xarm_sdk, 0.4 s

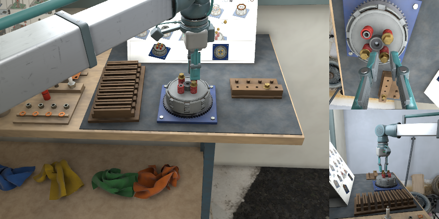R 678 -522 103, 0 0 -100, 98 20 0, 20. Base. Camera -12 -528 581, 74 10 -66, 9 -99 -5
arm.set_servo_cartesian([678.1, -522.3, 103.1, -179.9, 0.0, 101.4])
arm.set_gripper_position(178)
base.move(0.0, 0.0, 0.0)

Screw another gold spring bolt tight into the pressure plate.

arm.set_gripper_position(1)
base.move(-0.1, 0.0, 0.0)
